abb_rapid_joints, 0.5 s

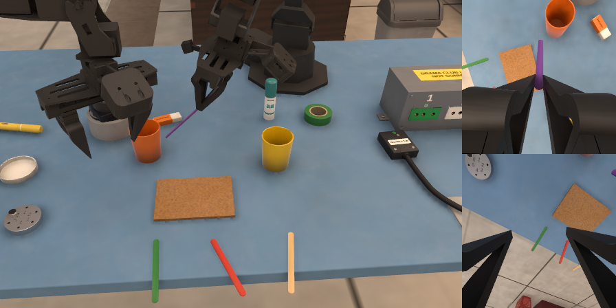R joints 62 14 81 -2 86 61, 271 -98 974, 3 -3 -100, 0 100 -3, 66. L joints 56 12 88 18 75 90, 253 74 964, -19 -25 -95, -63 78 -7, 8. Camera 747 -247 1346, -61 47 -64, 61 79 0
T_ROB_R: MoveAbsJ [61.6,14.2,80.9,-2.4,85.7,61.5], vmax, fine, tool0;
T_ROB_R: g_MoveTo 66.0;
T_ROB_L: MoveAbsJ [56.1,12.0,87.9,17.9,74.9,90.4], vmax, fine, tool0;
T_ROB_L: g_MoveTo 8.4;

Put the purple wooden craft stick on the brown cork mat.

T_ROB_L: MoveAbsJ [47.4,25.2,84.1,30.7,72.6,72.9], vmax, fine, tool0;
T_ROB_L: g_MoveTo 0.0;
